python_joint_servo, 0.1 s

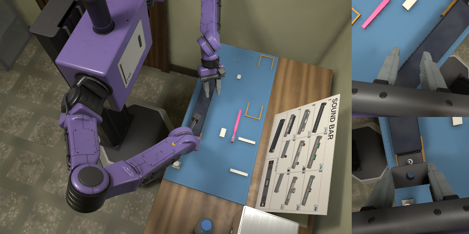R joints 128 55 33 130 96 44 -49, 382 -149 102, 1 40 -92, 100 0 1, 54. L joints 77 57 88 132 48 67 1, 411 71 117, 25 -42 -87, -86 -52 0, 36. Torso joints 702. Base. Camera 486 -544 1160, -16 40 -90, 95 31 -2
right.servo_j([2.233, 0.954, 0.573, 2.260, 1.683, 0.770, -0.854])
right.gripper.move(0.054)
left.servo_j([1.345, 0.993, 1.533, 2.298, 0.839, 1.174, 0.024])
left.gripper.move(0.036)
torso.move(0.702)
base.move(0.000, 0.000, 0.000)

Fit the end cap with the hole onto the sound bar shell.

right.servo_j([2.187, 0.892, 0.606, 2.251, 1.671, 0.722, -0.776])
right.gripper.move(0.044)
